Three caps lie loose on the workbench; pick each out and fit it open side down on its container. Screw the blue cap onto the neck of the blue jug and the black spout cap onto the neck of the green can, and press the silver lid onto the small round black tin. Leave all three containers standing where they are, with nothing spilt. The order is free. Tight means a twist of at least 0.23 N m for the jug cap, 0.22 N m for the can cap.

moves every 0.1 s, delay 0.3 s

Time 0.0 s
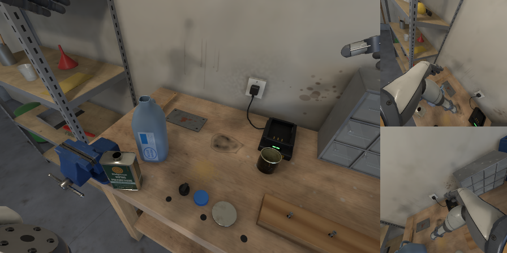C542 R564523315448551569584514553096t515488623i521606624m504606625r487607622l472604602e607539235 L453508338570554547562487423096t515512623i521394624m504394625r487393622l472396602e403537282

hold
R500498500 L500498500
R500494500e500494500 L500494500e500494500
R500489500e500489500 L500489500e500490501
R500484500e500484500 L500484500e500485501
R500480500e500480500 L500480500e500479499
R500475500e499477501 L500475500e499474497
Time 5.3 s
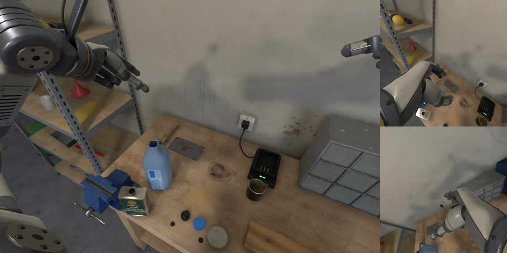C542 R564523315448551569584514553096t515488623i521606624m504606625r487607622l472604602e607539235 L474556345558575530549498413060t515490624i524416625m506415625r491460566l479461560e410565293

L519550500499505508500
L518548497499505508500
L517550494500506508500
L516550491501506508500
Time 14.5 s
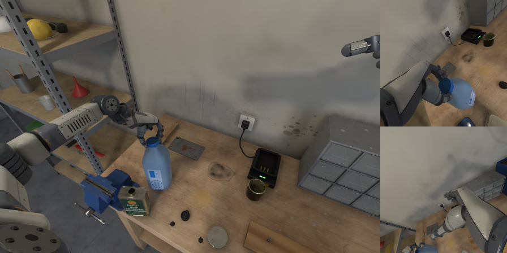C542 R564523315448551569584514553096t515488623i521606624m504606625r487607622l472604602e607539235 L467623367508599492429500429039t515481624i523428625m506427625r490457556l478459551e415570296

L502503499506500506500
L500504500504500504500
L499503500
L499502501
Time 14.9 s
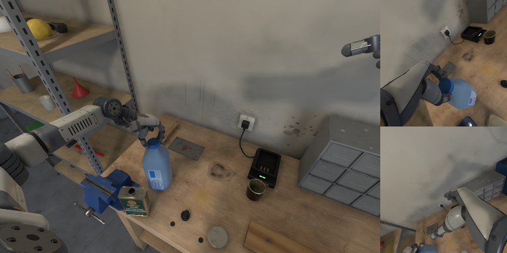C542 R564523315448551569584514553096t515488623i521606624m504606625r487607622l472604602e607539235 L468624367503600497429500429039t515481624i523428625m506427625r490457556l478459551e413569296

hold
hold
hold
hold
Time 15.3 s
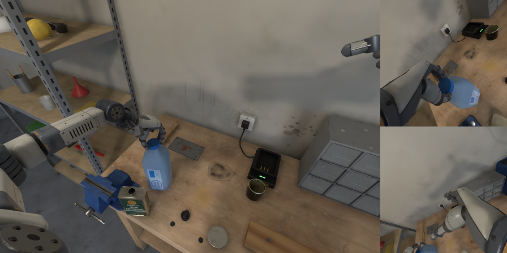C542 R564523315448551569584514553096t515488623i521606624m504606625r487607622l472604602e607539235 L468625367500600500429500429038t515481624i524429625m506427625r490457556l478459551e413569296

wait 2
Lt502476494i499511498m500512496
Lt503467490i499516496m500516494
L499503500m500517494
L499507500t503467489i498516496
L499511500
L499515500500502501500
L499516500499511501500
L499515499498522502500
L498515500498533502500
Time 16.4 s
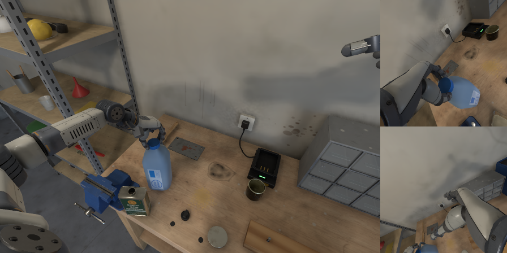C542 R564523315448551569584514553096t515488623i521606624m504606625r487607622l472604602e607539236 L468626368501600501429502430037t516481624i525429625m506428624r490457556l478459551e413570296

L498515500499540501500
L499515500499538501500
L499514500499532501500
L499511500499520501500
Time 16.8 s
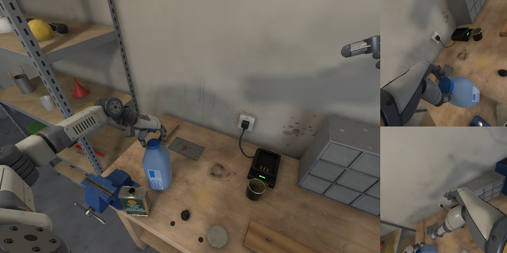C542 R564523315448551569584514553096t515488623i521606624m504606625r487607622l472604602e607539236 L467626368500600501409500459037t519481624i524429625m506429624r490457556l478459551e420574301

L499507500t499471492i498514497m500513496
L499504501t500488498i499506499m500505499
L499502501t500501500i500499500m500499500
L500500501t500503500i500497500m500498500
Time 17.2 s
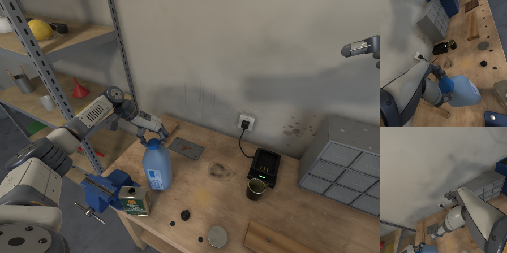C542 R564523315448551569584514553096t515488623i521606624m504606625r487607622l472604602e607539236 L468626368501600501400501496037t519481624i524429625m506429624r490457556l478459551e428575306

L499499500t500504500i500496500m500496500
L500499500500492500500t498507500i500491500m500491500r500501504l500500502
L500499500500481500500t497505500i499492500m500491500l500501503
L500499500500470500500m500494501r500502507l501502506e474493482
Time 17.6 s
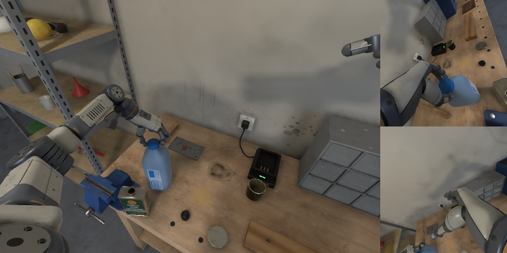C542 R564523315448551569584514553096t515488623i521606624m504606625r487607622l472604602e607539235 L468625367500600500400500496042t519484624i525427625m506427624r490457556l478459551e428575306

L499500500500462500500t498500500
L500500500500460500500r500499503l500500503
L501500499500462500500r500500502l500500502
L502500499500463499500r500500502l500500502
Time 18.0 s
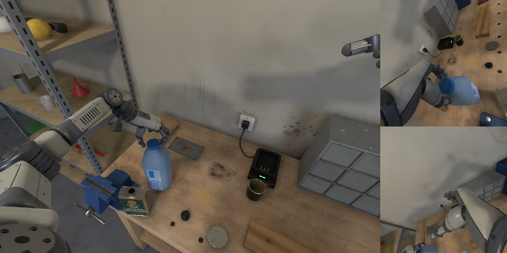C542 R564523315448551569584514553096t515488623i521606624m504606625r487607622l472604602e607539235 L467625367499600500407499463056t516489624i524418625m506418625r490459562l479460555e418572299

L502500500500464499500
L501500500500465500500r500501501
L500500500500462500500r500501501
L500501500500457500500
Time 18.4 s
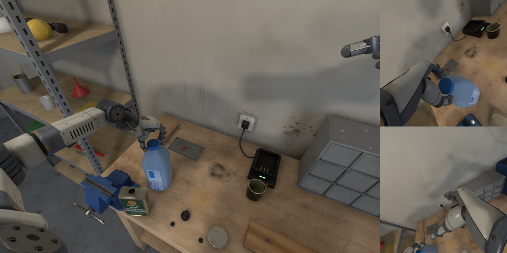C542 R564523315448551569584514553096t515488623i521606624m504606625r487607622l472604602e607539235 L467625367499600500441499419056t516489624i524418625m506418625r490459565l478460559e412568295

L500500501501455500500
L500499502501455500500
L500500502500454500500l500501501
L500501501499454501500t499498500i500501500m500501500
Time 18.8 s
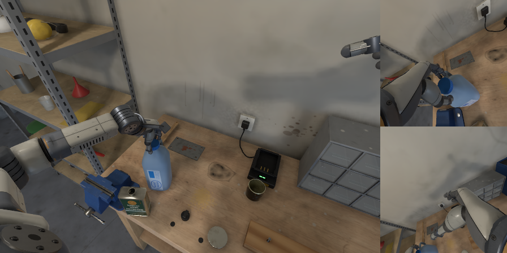C542 R564523315448551569584514553096t515488623i521606624m504606625r487607622l472604602e607539235 L468626367500600499497499400056t516489624i524418625m506418625r490460566l478460559e417575297

L500500500500459501500t499494500i500505500m500505500
L500500500500468501500
L500501500500480501500t500495500i500505500m500505500
Lt500496500i500505500m500505500
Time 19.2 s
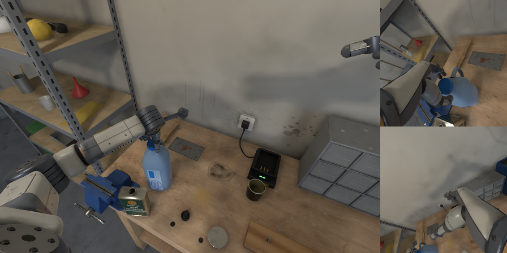C542 R564523315448551569584514553096t515488623i521606624m504606625r487607622l472604602e607539235 L467625367500600500565500424053t515487624i524420625m506419625r490460566l478461560e432585302

L500500499499499500500t500496500m500505500
Lt500501500i500504500m500505500
L500500500500500500500t500499500i500500501m500501499
Lt501485498i499505500m500506498r500500498l501499498
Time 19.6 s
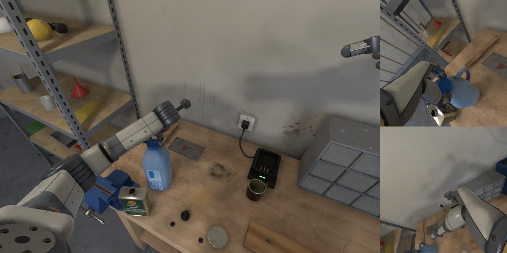C542 R564523315448551569584514553096t515488623i521606624m504606625r487607622l472604602e607539235 L467625367500600500578500437042t515482624i524426625m506425626r490460566l478461560e437586304

Lt502471493i499511497m500511496r500500497
Lt503467490i498515496m500515495l501499497
Lt502470491r500500497
Li498515497m500517495r500500497l500500498
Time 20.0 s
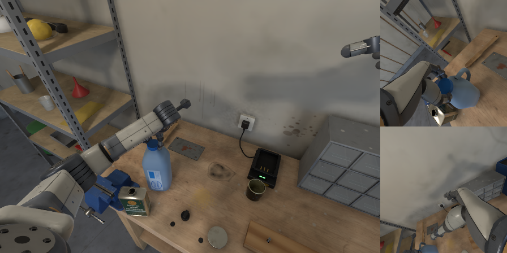C542 R564523315448551569584514553096t515488623i521606624m504606625r487607622l472604602e607539235 L467625367499600500578500437040t515481624i524427626m506426625r490460565l479461559e437586304

Lt501478495i499512498m500513497r500500497l500500498
L500501500r500500497l500500498
L500503500r500500497l500499498
L500507500i498511497l500499498
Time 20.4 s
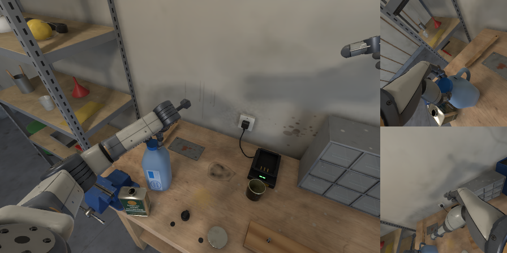C542 R564523315448551569584514553096t515488623i521606624m504606625r487607622l472604602e607539235 L467625367499600500578500437038t515479624i524428625m506426625r490460561l479460556e437586304

L500512500t502474493i498512497m499514496r500499498l500499498
L501516500499501500500t503470491i498513497m499516495l500499498
L501516500499510500500t504467490i498515497m500517495l500499498
L501515499498521500500r499499499
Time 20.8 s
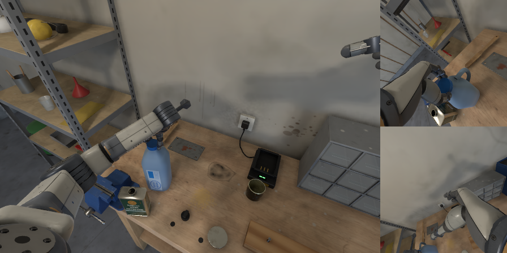C542 R564523315448551569584514553096t515488623i521606624m504606625r487607622l472604602e607540236 L467626368500600501578501437038t514480624i524429625m506426625r490460558l479459553e437587305

L500515499498532500500
L500515499498541500500r500499499
L500515499497546500500
L499514499497546500500
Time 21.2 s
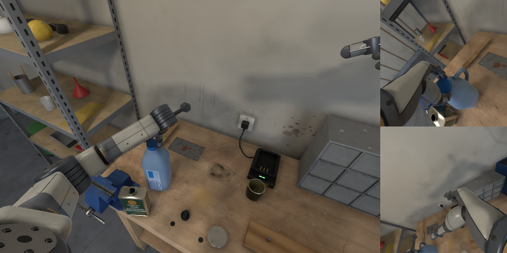C542 R564523315448551569584514553096t515488623i521606624m504606625r487607622l472604602e607540236 L467626368500600502564502423037t514480624i523430625m506427624r490459557l478458551e430585302

L499514498498547500500m500515496r499499499
L499514498498546500500e479474493
L499514499498541500500e488479498
L498514500498537500500
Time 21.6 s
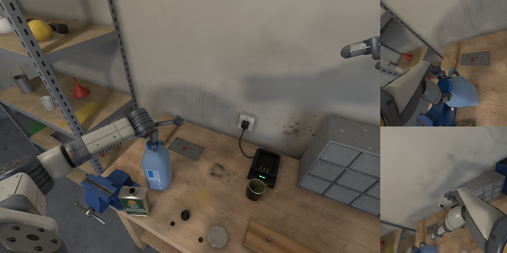C542 R564523315448551569584514553096t515488623i521606624m504606625r487607622l472604602e607540236 L468626368500600501502501400037t515481624i523431625m506428624r490458556l478458551e416575296

L498514500498535500500
L498514500499533501500
L498514500499534501500
L498514500498536501500
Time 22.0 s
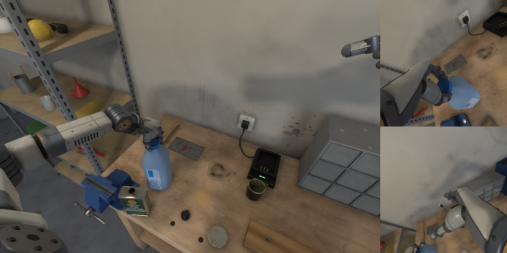C542 R564523315448551569584514553096t515488623i521606624m504606625r487607622l472604602e607539236 L468626368500600501446500416037t516481624i523431625m506428624r489457556l478458551e413568296

L498514500498540501500
L500513499499540500500
L501513498499534500500
L501511498499523500500
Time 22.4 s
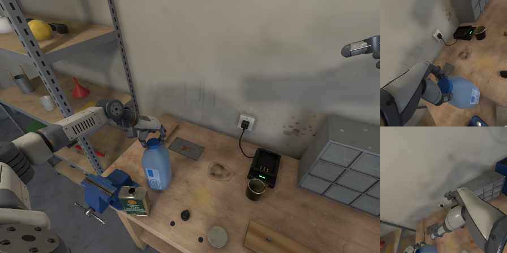C542 R564523315448551569584514553096t515488623i521606624m504606625r487607622l472604602e607539236 L467627368499600501411500454037t517481624i523430625m506428624r489457556l478458551e419572301

L501507498499512501500
L501504499t500481496i499507498m500508498
L500502499t500498500i500501500m500501500
L500500498t501502500i500498500m500499500
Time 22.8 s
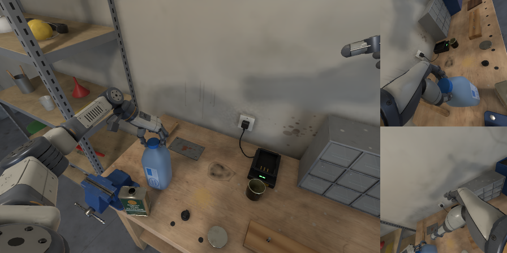C542 R564523315448551569584514553096t515488623i521606624m504606625r487607622l472604602e607539236 L467626368501600501400501494037t517481624i523430625m506428624r489457556l478458551e427574306

L500499499t501504500i500496500m500497500
L500499500499495500500t500507500i500489500m500491500r500501502l500501501
L500499500499485500500t499507499i500489500m501489500r500501504l501502503
L499499500500475500500t499504500i500493500m501494501l501503504
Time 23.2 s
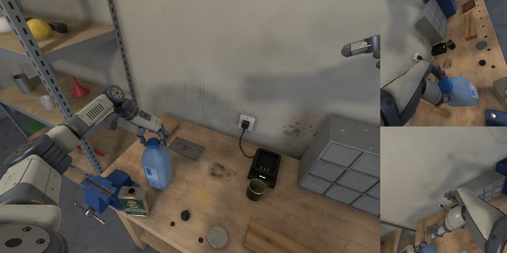C542 R564523315448551569584514553096t515488623i521606624m504606625r487607622l472604602e607539235 L467626367500600500400500496042t517484625i524428625m505426624r489457556l478458551e427574306

L499499500501465500500t499500500r500501506l501501505
L500500499500461500500
L501500499500463500500r500500503l500500502
L501500500500465500500r500500502l500500502
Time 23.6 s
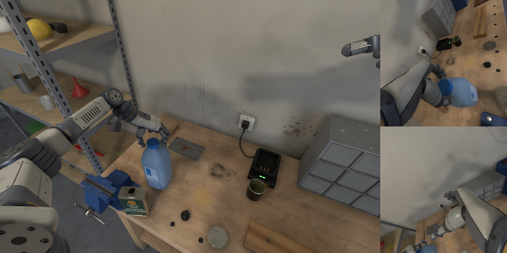C542 R564523315448551569584514553096t515488623i521606624m504606625r487607622l472604602e607539235 L467626367499600500405499468058t516490624i524418625m506417625r490459560l478461554e419572300

L502500499500467499500r500500502
L501500499500466499500l501500502
L500501500500464500500r500500502
L500501501500460500500
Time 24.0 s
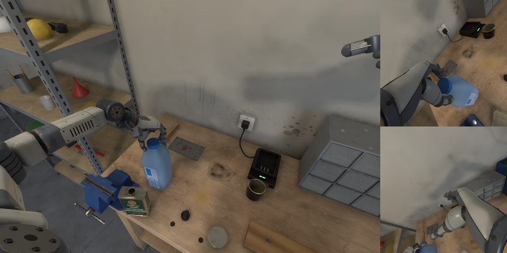C542 R564523315448551569584514553096t515488623i521606624m504606625r487607622l472604602e607539235 L467625367499600500440499420056t516489624i524418625m506418625r490459565l478461558e412567295

L501500501500456500500
L500499501500455500500
L500500501501455500500
L500501501500455501500
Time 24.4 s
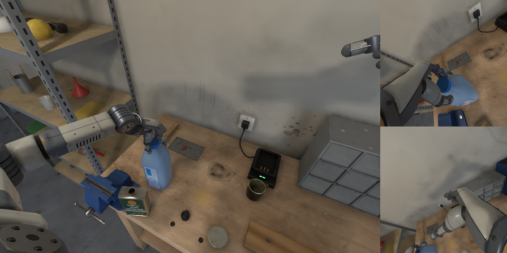C542 R564523315448551569584514553096t515488623i521606624m504606625r487607622l472604602e607539235 L468626367500600499486499401056t516489624i524418625m506418625r490459566l479461559e415572296

L500501500500456501500t499495500i500505500m500505500
L500500500500463501500
L500500500500472500500t500495500i500505500m500505500
L500500500499485500500t500496500i500505500m500505500
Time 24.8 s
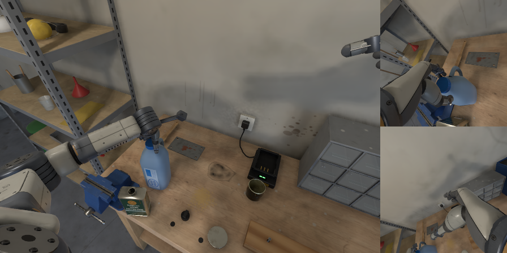C542 R564523315448551569584514553096t515488623i521606624m504606625r487607622l472604602e607539235 L468625367500600500552500415056t516489624i524418625m506418626r490459566l479461559e429583302

Lt500496500i500505500m500505500
Lt500496500i500505500m500506500
L500501499500500500500t500496500i500505500m500506500
Lt500496500i500505500m500506500
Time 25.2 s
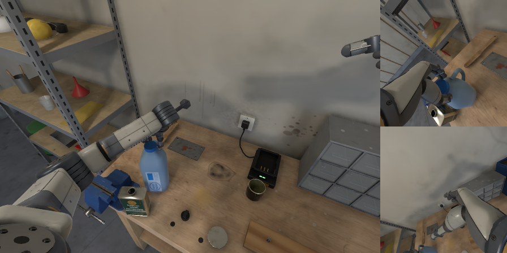C542 R564523315448551569584514553096t515488623i521606624m504606625r487607622l472604602e607539235 L468625367500600500578500437043t515483625i524425625m506424626r490459566l479461559e437585305

Lt500501500i500505500m500500499
Lt500501500i500505500
Li500505500
Li500505500
